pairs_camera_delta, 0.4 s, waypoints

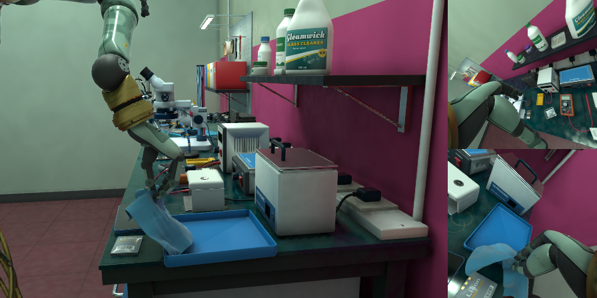R -107 69 605, -18 96 21, 98 19 -7, 0, tips 12 31 104, 17 41 105, 3 39 105. L -222 -329 869, 0 98 19, -59 16 -79, 81, tips 13 10 103, 18 -89 104, 3 -89 105. Camera 1045, -1 -98 -19

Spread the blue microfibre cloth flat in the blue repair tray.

R: position x=+24 y=-25 z=-19 rotation rx=-1.7 ry=+16.7 rz=-1.8 grip=+1 thumb thumb_x=+1 thumb_y=+10 thumb_z=-3 index index_x=-1 index_y=-7 index_z=-3 middle middle_x=+0 middle_y=-2 middle_z=-1 | L: position x=+1 y=+0 z=+0 rotation rx=+0.0 ry=+0.0 rz=+0.0
